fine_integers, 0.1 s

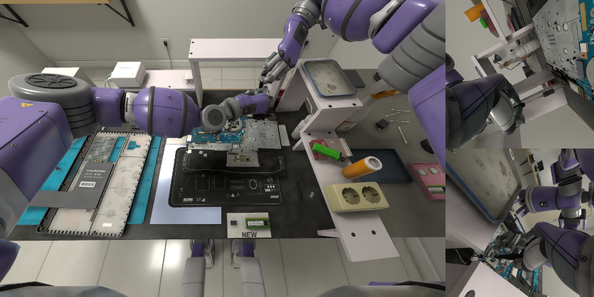R 561 -128 204, 7 56 -82, -99 10 -1, 11, tips 15 35 125, 24 60 126, 6 62 126, -10 40 66. L 567 -125 141, 95 -29 -15, 29 96 -5, 0, tips 16 -38 106, 19 -56 109, 7 -45 63, -10 -44 55. Base. Head 0 63. Camera 164 0 500, 46 0 -89, 0 -100 0
56074,-12763,20378,-17701,19530,5384,1123,1542,3464,12469,2427,5968,12585,646,6206,12558,-983,3997,6595,56670,-12525,14116,2104,17125,-2599,0,1640,-3830,10609,1868,-5597,10907,651,-4478,6281,-1032,-4351,5541,0,0,0,-14,10986

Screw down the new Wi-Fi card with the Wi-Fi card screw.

56118,-12760,20344,-17699,19531,5381,0,1645,5092,11855,2211,5291,12276,541,5279,12144,-983,3997,6295,56584,-12539,13946,2132,17135,-2601,5,2325,-6439,8502,2581,-2775,8369,653,-4482,6276,-1030,-4355,5534,0,0,0,-20,10968
